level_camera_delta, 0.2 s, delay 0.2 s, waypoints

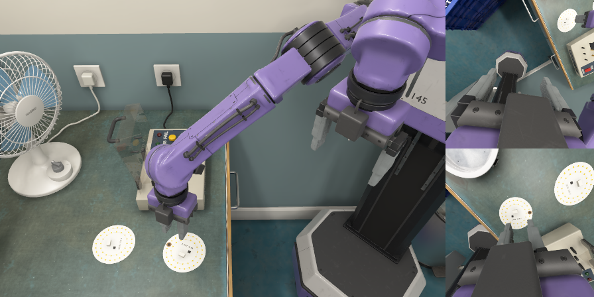R -115 712 405, -5 100 -8, -92 -1 40, 32. L 194 412 361, 0 100 0, -71 0 70, 94. Camera 819, 0 73 68, 100 1 0

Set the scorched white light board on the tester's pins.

R508562485499502500500 L500500500
